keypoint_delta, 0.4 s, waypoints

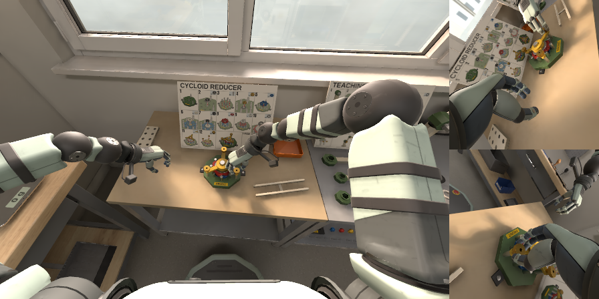R 49 567 342, 0 100 0, -98 0 -19, 17, tips 13 25 104, 21 54 105, 3 54 104, -8 34 52. L -232 524 331, 0 100 0, -71 0 -71, 29, tips 13 -19 104, 20 -60 105, 5 -60 106, -8 -34 55. Base. Head 0 52. Camera 646, 0 79 62, 100 0 0

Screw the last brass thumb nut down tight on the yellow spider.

R498500498485499487515499513t504528487i497486494m501486494r500500498 L500500500503500503496500497t500501500i500499500m500500500r500500500 B500500500
